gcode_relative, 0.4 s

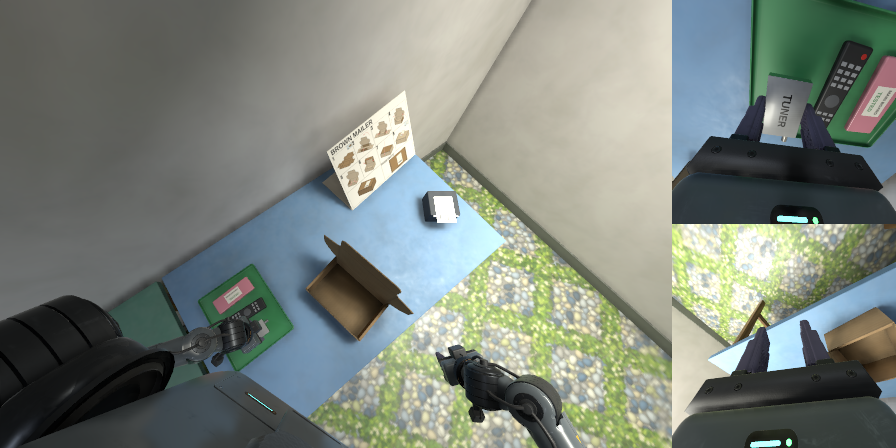R 292 -290 1009, 18 0 -98, -69 71 -13, 44. L 48 248 882, 0 0 -100, 40 92 0, 49. Base. Camera 209 28 1811, 31 18 -93, 49 -87 0

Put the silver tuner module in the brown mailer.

T2 G91 G1 X66.4 Y-39.7 Z24.7 A0.2 B-0.1 C-28.5 S42.6
